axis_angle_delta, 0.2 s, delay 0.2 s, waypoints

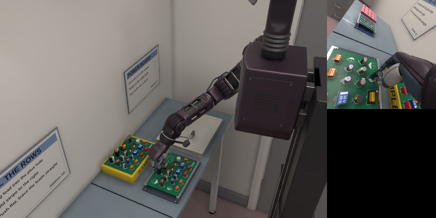R 400 -30 862, -1 0 -100, 61 79 0, 9, tips 13 24 104, 14 53 105, 5 38 53, -8 35 47, -18 34 43. Base. Camera 63 790 1792, 29 -76 -59, -94 -33 -3

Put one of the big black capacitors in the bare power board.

position: 0.0 0.0 -0.2; gripper: 0.0; thumb: 0.2 1.2 -0.4; index: 0.2 -1.3 -0.4; middle: 0.0 0.0 0.0; ring: -0.1 0.1 -0.1; little: 0.1 -0.1 0.1
base: 0.1 0.0 0.0
